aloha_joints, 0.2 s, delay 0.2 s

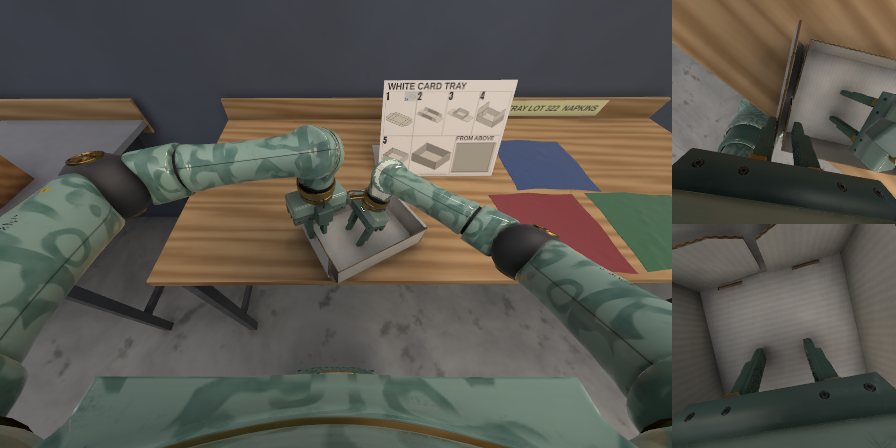R joints 59 17 -66 68 102 -96 -46, 496 -56 18, -16 32 -93, 89 46 0, 53. L joints 82 18 -86 99 116 -117 147, 426 44 142, -3 6 -100, 45 -89 -7, 22. Torso joints 345. Base. Head 0 54. Camera 135 0 572, 58 0 -81, 0 -100 0
[1.430, 0.319, -1.504, 1.734, 2.033, -2.036, 2.559, 0.20, 1.033, 0.297, -1.157, 1.194, 1.786, -1.674, -0.795, 0.48, 0.345, 0.000, 0.000, 0.000, 0.001, 0.948]

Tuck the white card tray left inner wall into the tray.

[1.320, 0.577, -1.400, 2.009, 1.891, -1.938, 2.494, 0.20, 1.028, 0.295, -1.157, 1.187, 1.775, -1.665, -0.801, 0.48, 0.345, 0.000, 0.000, 0.000, 0.001, 0.948]
